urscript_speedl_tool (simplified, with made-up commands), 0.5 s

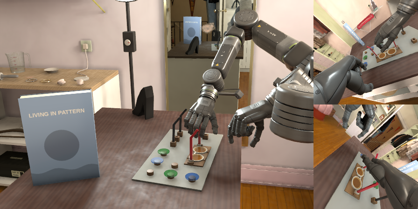R 134 482 1047, -24 95 -20, -30 -27 -91, 0, tips 64 96 80, 23 81 105, 5 84 111, -13 78 106, -32 69 91. L 237 427 894, -17 99 1, 98 17 -7, 30, tips 15 -16 125, 15 -78 126, 7 -44 74, -9 -40 66, -21 -39 59. Camera 541, -1 32 95, 100 3 0

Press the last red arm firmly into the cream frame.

right: speedl(in_tool([0.003, 0.039, -0.138, 0.00, 0.00, 0.00]), a=5)
right: rq_move(255)
right: set_thumb([0.000, 0.000, 0.000])
right: set_index([0.000, 0.000, 0.000])
right: set_middle([0.000, 0.000, 0.000])
right: set_ring([0.000, 0.000, 0.000])
right: set_little([0.000, 0.000, 0.000])
left: speedl(in_tool([0.000, 0.003, -0.001, 0.00, 0.00, 0.00]), a=5)
left: rq_move(174)
left: set_thumb([0.000, 0.000, 0.000])
left: set_index([0.000, 0.000, 0.000])
left: set_middle([0.000, 0.000, 0.000])
left: set_ring([0.000, 0.000, 0.000])
left: set_little([0.000, 0.000, 0.000])
